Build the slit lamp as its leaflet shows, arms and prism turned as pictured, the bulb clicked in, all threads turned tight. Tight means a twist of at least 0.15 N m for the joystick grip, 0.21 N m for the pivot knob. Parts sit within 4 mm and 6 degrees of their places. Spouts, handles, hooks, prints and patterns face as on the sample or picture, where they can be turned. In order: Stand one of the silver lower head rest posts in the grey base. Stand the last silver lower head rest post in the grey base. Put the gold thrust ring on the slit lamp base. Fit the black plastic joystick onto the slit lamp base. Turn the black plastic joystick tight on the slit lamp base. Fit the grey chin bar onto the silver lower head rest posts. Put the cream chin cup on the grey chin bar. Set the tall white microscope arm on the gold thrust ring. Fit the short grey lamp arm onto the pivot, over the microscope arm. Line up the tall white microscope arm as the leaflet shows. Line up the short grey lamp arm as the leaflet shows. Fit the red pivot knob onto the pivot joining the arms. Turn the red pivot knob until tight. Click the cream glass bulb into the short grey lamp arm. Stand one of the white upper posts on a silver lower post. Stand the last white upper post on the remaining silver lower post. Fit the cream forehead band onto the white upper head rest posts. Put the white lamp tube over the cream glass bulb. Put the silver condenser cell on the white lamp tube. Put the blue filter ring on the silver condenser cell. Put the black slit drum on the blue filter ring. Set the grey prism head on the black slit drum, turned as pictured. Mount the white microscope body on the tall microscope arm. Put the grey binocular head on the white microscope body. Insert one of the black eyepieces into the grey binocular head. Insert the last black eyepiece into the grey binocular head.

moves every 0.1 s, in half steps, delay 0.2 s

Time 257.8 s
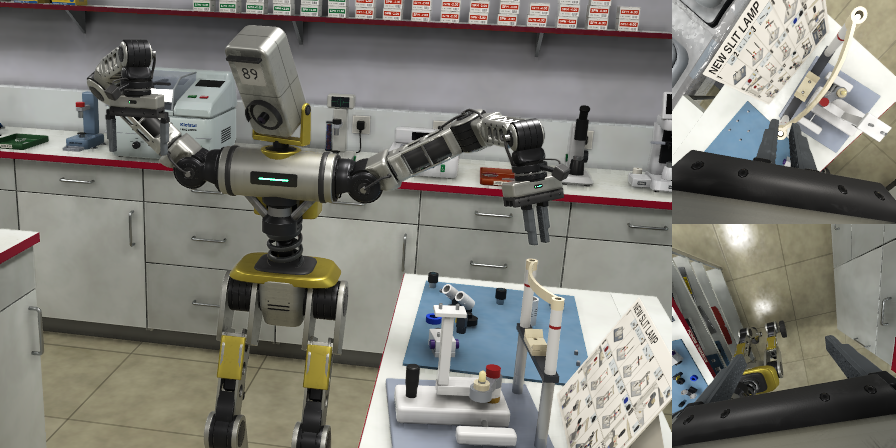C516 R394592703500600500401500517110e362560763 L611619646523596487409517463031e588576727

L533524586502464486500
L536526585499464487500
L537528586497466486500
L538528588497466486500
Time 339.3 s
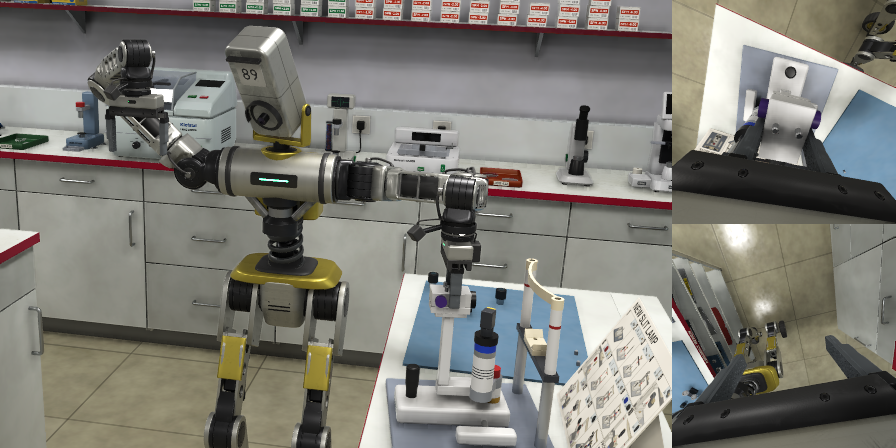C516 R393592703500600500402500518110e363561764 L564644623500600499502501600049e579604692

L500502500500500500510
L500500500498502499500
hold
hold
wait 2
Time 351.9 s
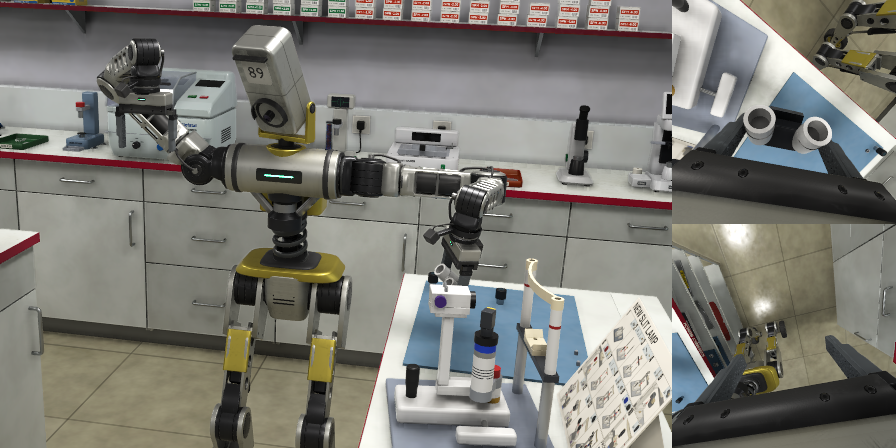C516 R396592715500600500402500518110e365561775 L571653672490598519482479596090e598610729

L479432421494510499500e461460433
L479432421490510498500e457462434
L480432420489510495500e450464435
L478436419489512495500
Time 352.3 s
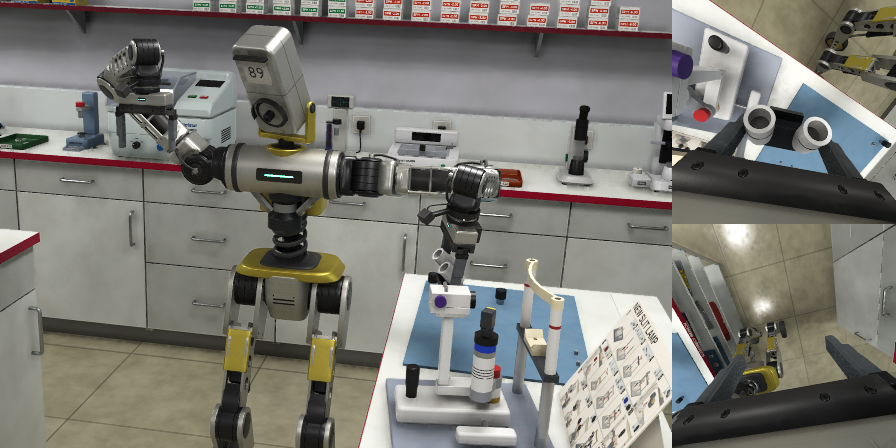C516 R396592715500600500402500518110e365561775 L566639655492598516490484598090e590603714

L479438417489512495500
L478444414487510494500
L480452415486510492500
L482468425488508493500
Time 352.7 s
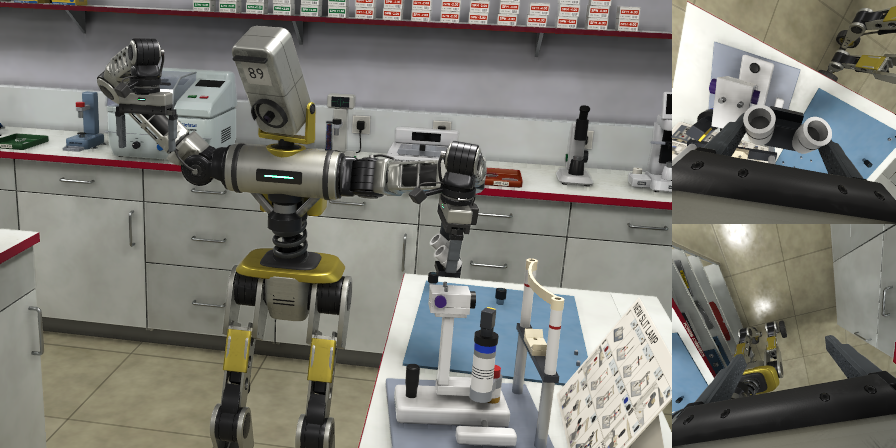C516 R396592715500600500402500518110e365561775 L562626637496600508498491600090e575595700

L487486440489506495500
L491510459493504497500
L498524475495502496500
L500522489
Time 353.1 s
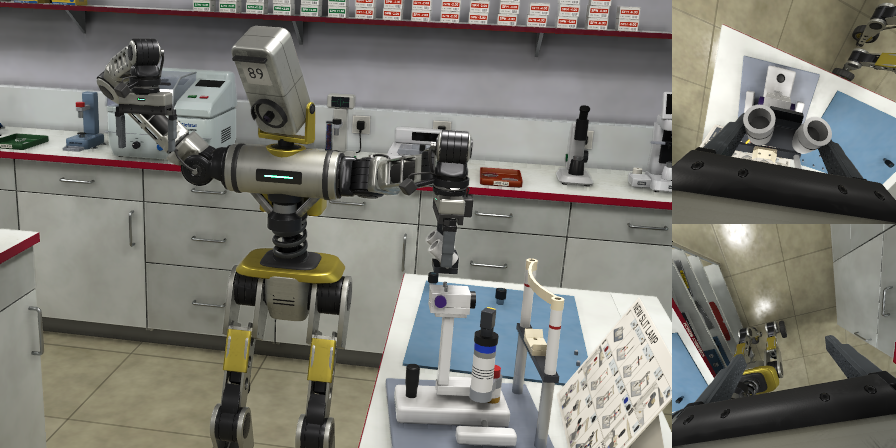C516 R396592715500600500402500518110e365561775 L558623624499600501503499600090e562592692

L500510496498500499500
L500502500
L499500502
hold
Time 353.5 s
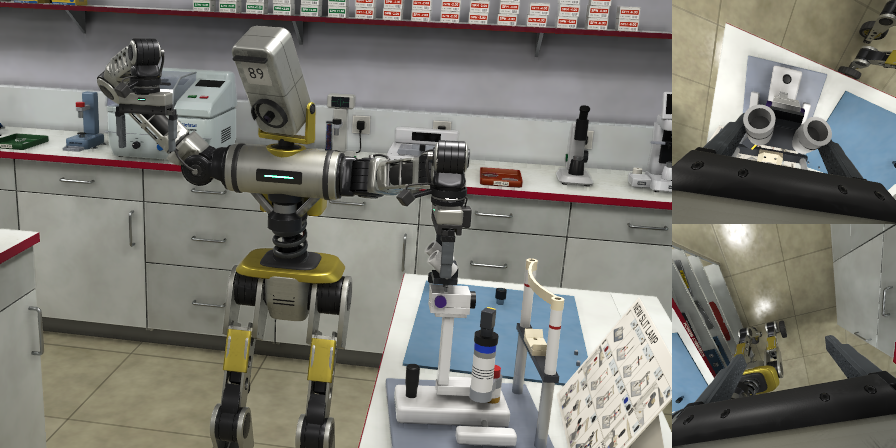C516 R396592715500600500402500518110e365561775 L558627623501600500503500600090e562593691

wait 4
L499496502
hold
hold
L499496502
hold
hold
L502500501
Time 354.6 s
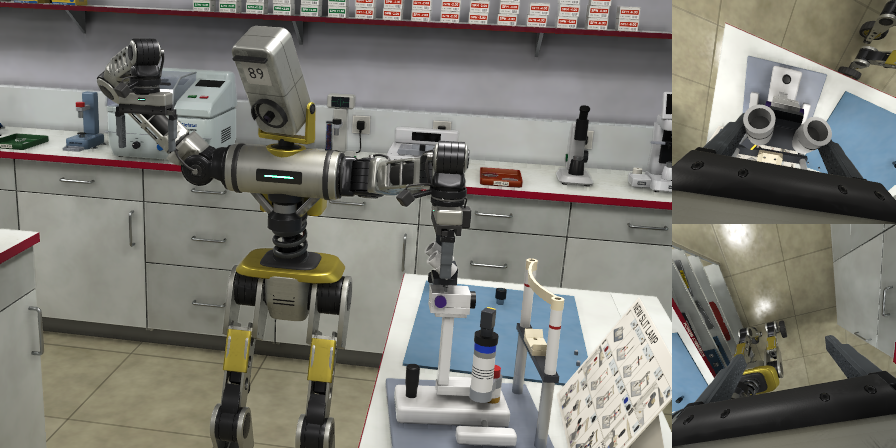C516 R396592715500600500402500518110e365561775 L558627623501600500503500600090e563593692

L502502501
L502504501
L500504500
L499504502
L499506502
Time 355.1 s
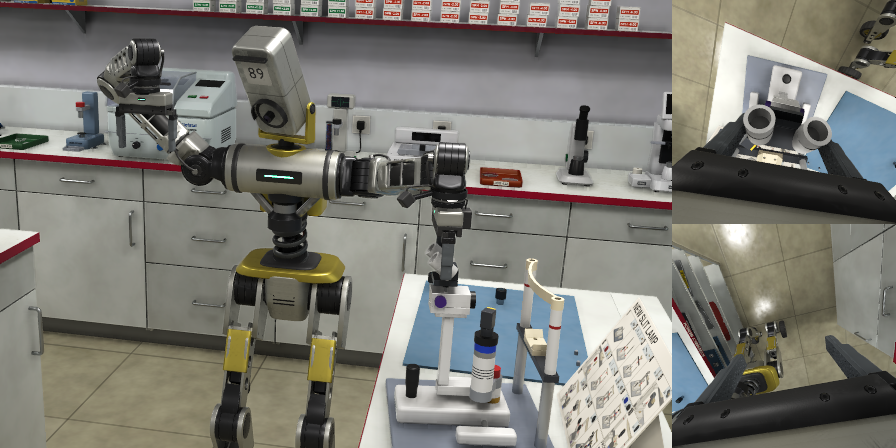C516 R396592715500600500402500518110e365561775 L559628623501600500503500600090e563594692

L500508500
L500510500
L500508500500498500500
L500504500
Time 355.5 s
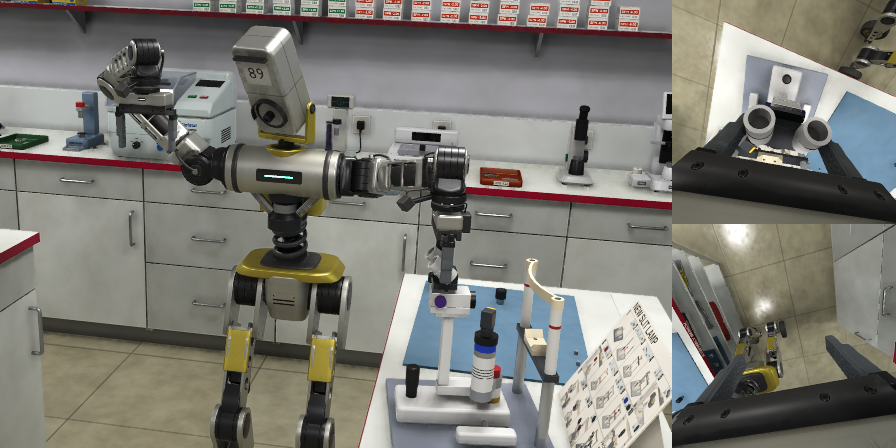C516 R396592715500600500402500518110e365561775 L558630623501600500503500600090e564595692

L500500500
hold
hold
L500500500500500500510
L499500502
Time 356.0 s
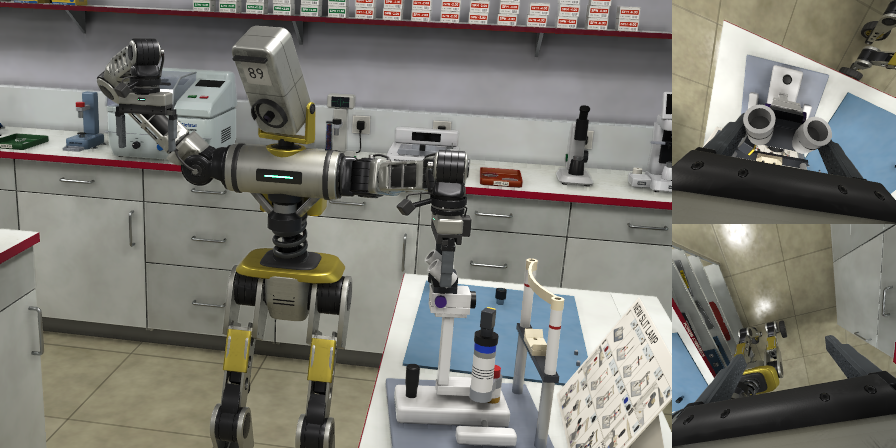C516 R396592715500600500402500518110e365561775 L558631623500600500502500600090e565595692

hold
hold
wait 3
L500474500
L500448500
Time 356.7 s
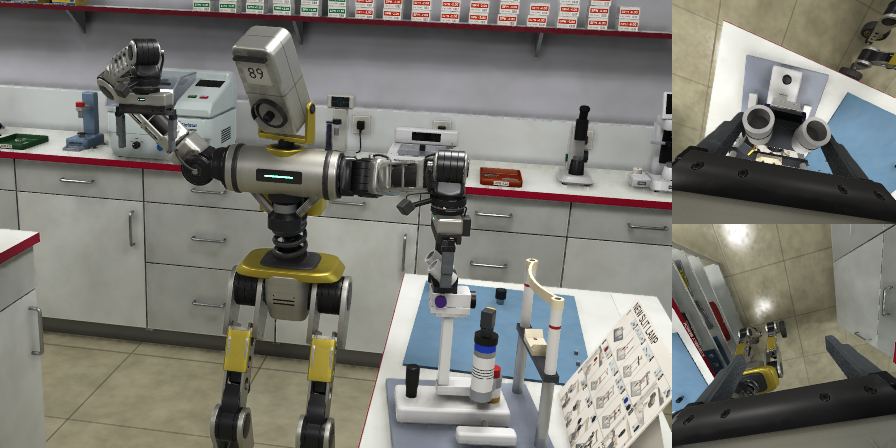C516 R396592715500600500402500518110e365561775 L558631623500600500502500600100e565595692

L495436502501502503500
L490442502
L474458504502504505500
L455478509503504508500
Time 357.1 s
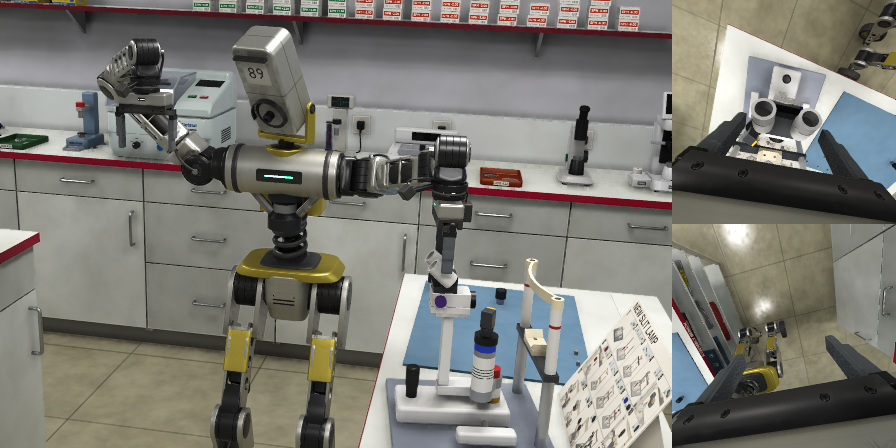C516 R396592715500600500402500518110e365561775 L558621623499600500503500600100e558590691

L434498511504506511500
L425514513504506511500
L427522512504506511500
L441522512504504511500
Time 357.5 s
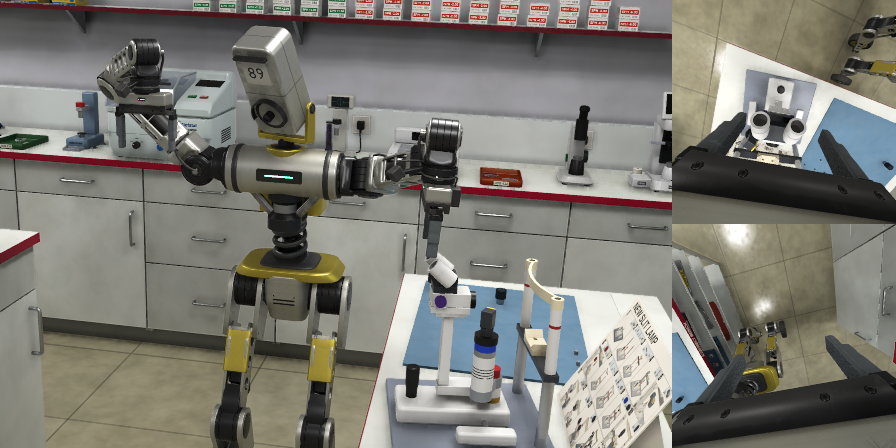C516 R396592715500600500402500518110e365561775 L547617625493600503507498600100e558590690

L466514507
hold
hold
hold
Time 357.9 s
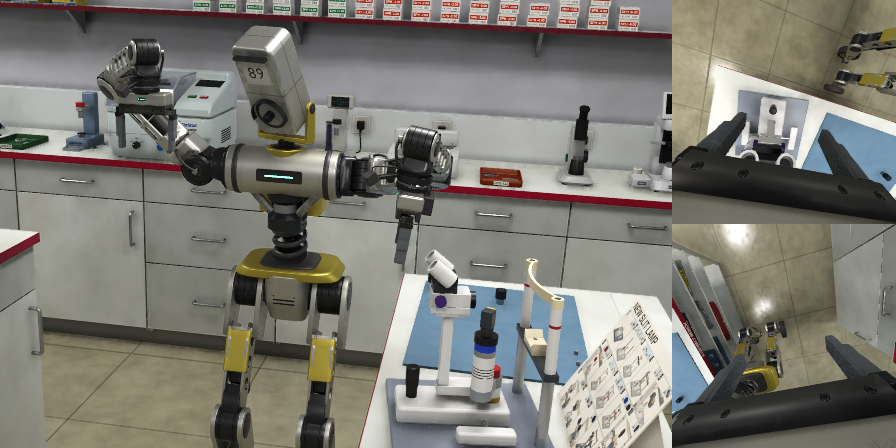C516 R396592715500600500402500518110e365561775 L537621627488599505509496600100e559592690

hold
hold
L501502498
hold
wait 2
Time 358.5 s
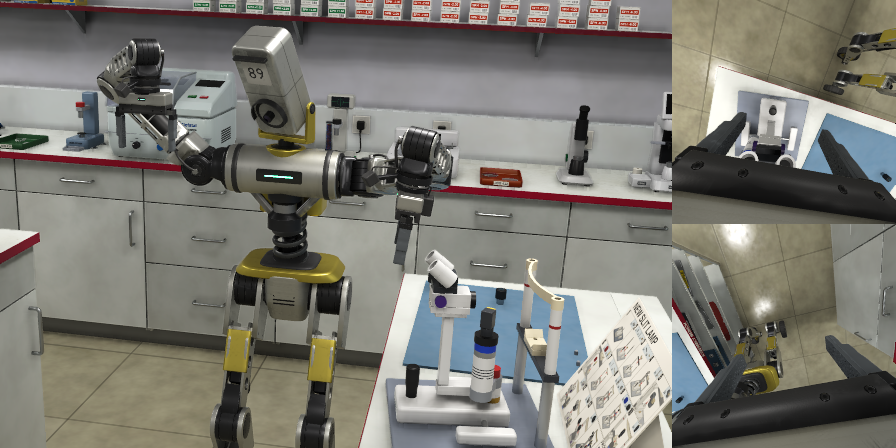C516 R396592715500600500402500518110e365561775 L537621627488599505509496600100e559592690

B499500500
B493500500
B483500500
B471500501
B460500502
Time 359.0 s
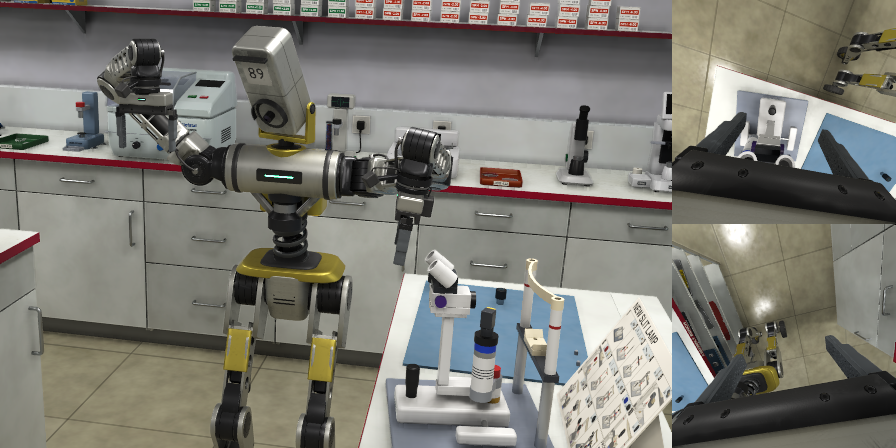C516 R396592717500600500402500518110e366561778 L537622629488599506509496599100e559592693

B450500502
B442500501
B437500501
B435500502
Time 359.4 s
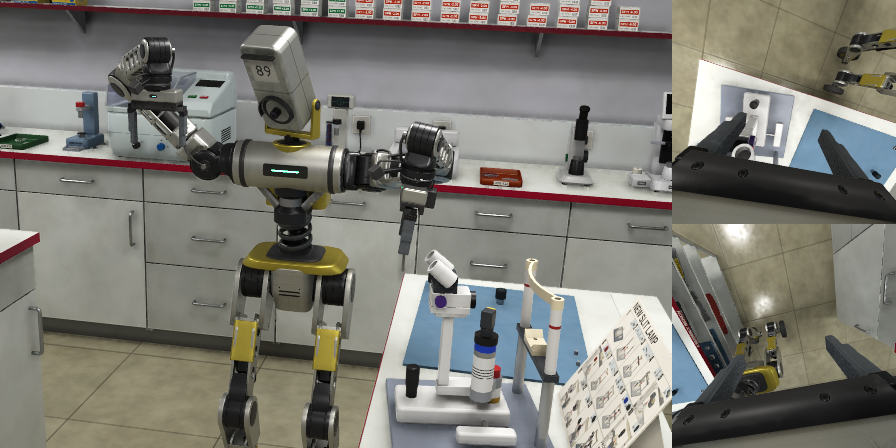C516 R400592737500600500402500517110e369561798 L542621650488599505509496600100e563592713

B434500502
B436500502
B440500502
B447500502
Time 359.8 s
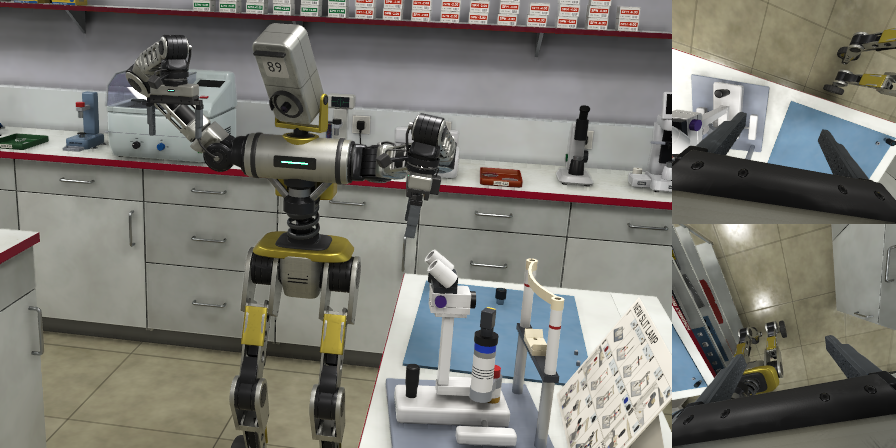C516 R406592765500600500401500517110e374561825 L547621678488599505508496600100e568592741

B455500501
B466500501
B477500501
B489500500
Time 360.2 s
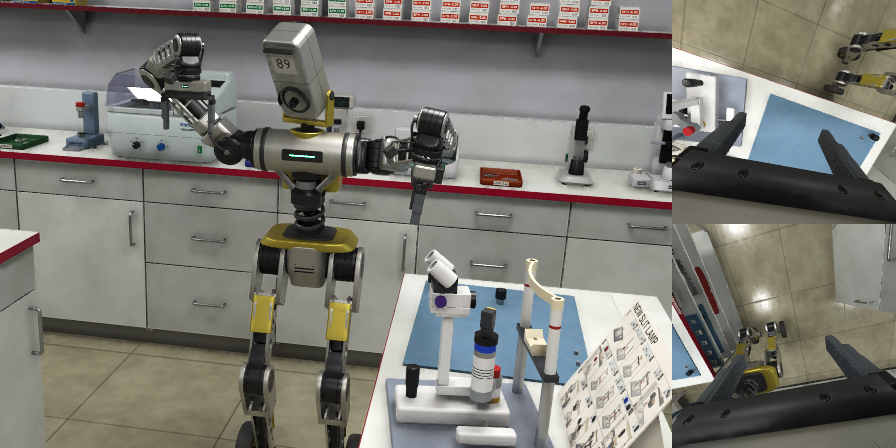C516 R409592784500600500401500516110e377561844 L551621699488599505508496600100e572592762

L500502496
hold
hold
hold
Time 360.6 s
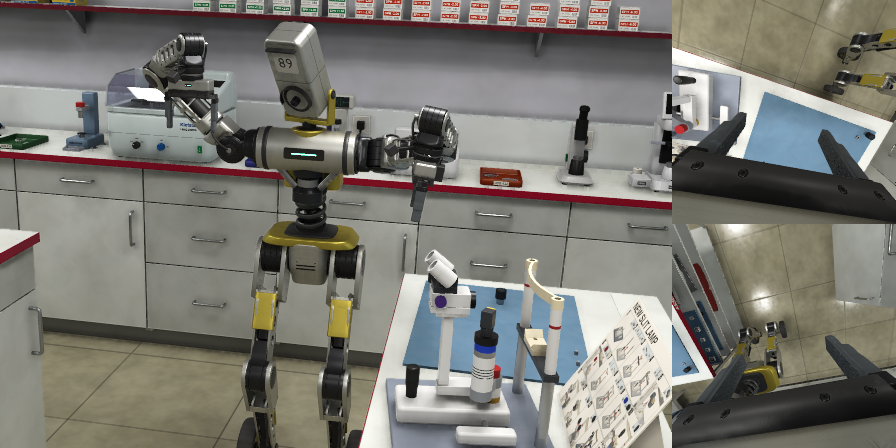C516 R409592786500600500401500516110e378561847 L552621701488599505508496600100e572592764

hold
hold
L509512519503502503500
L521526542507504509500
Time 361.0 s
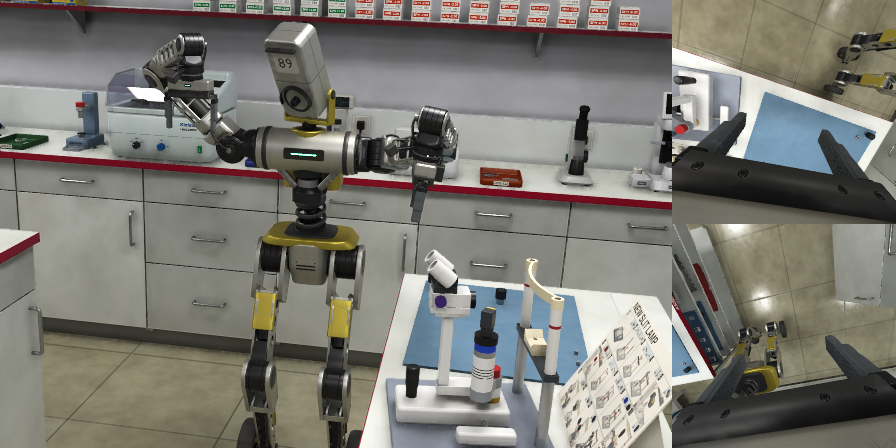C516 R409592786500600500401500516110e378561847 L552621701488599505508496600100e572592764

L536540563512506514500e578526542
L541548576514508517460e585532556
L542552585514508519460e584536562
L540552589514508519460
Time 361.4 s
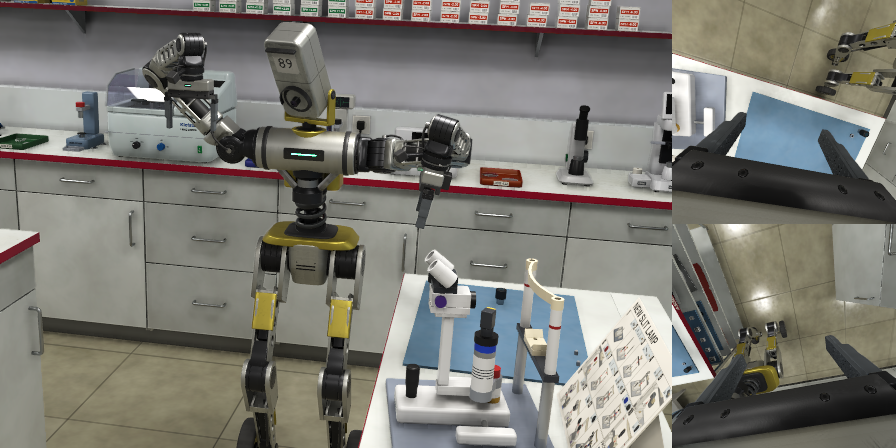C516 R410592787500600500401500516110e378561847 L558629713480597513513490599086e587598772

L539550591514508519500
L537546592511506520500
L535546596509506519500
L533544597509508519500
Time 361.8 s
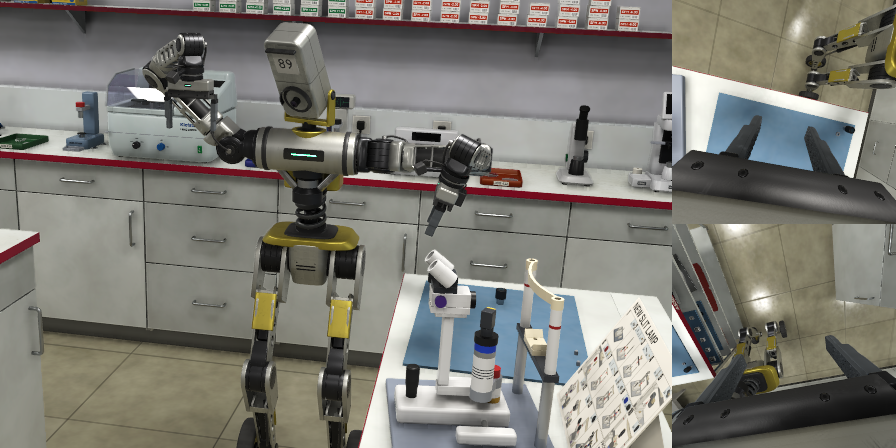C516 R409592787500600500401500516110e378561847 L567640732468592522520483597060e603606788

L528542597510508517500
L526540598508506517500
L525538600504506517500
L523538599502506516500
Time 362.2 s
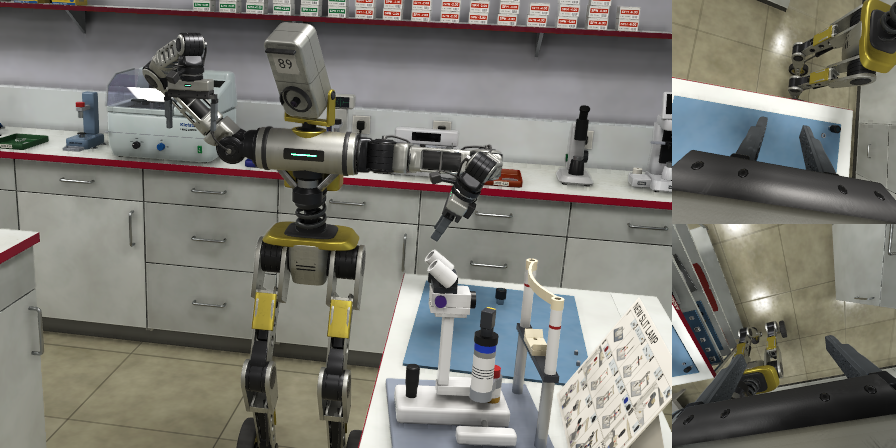C516 R409592786500600500401500516110e378561847 L573649753457586529527481594046e612612807

L521540598502506516500
L518544599503506514500
Re500498500 L515546598501506513500e498512597
L514548595498506514500e492514595
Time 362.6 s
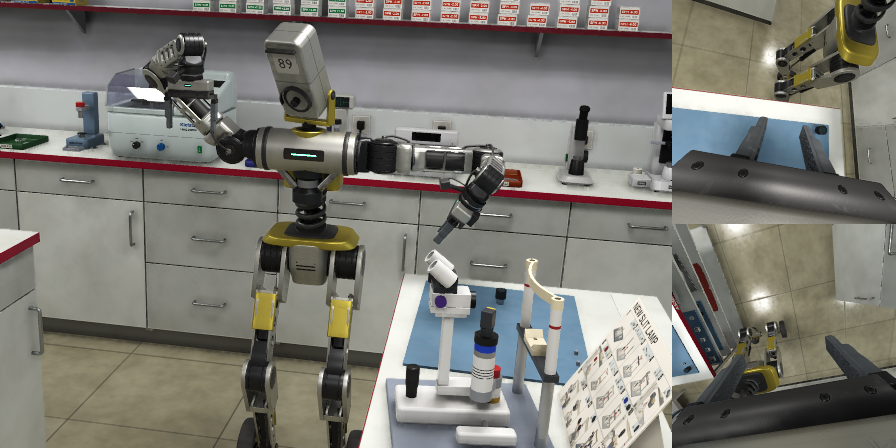C516 R409592787500600500401500516110e378561847 L577658774449580532533483593046e615614828

L513550592496504514500e485512596
L510554593495504511500
L506556592495504511500
L506560587495504511500
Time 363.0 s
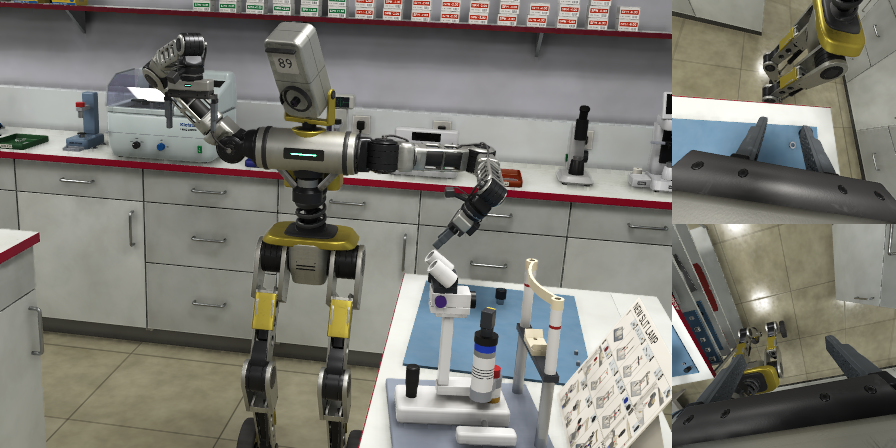C516 R410592787500600500401500516110e378561847 L580668795442575532537490592046e613616849

L506564579493504512500
L505568570493504510500e476510551
L504564547495502507500
L502554525496502505500
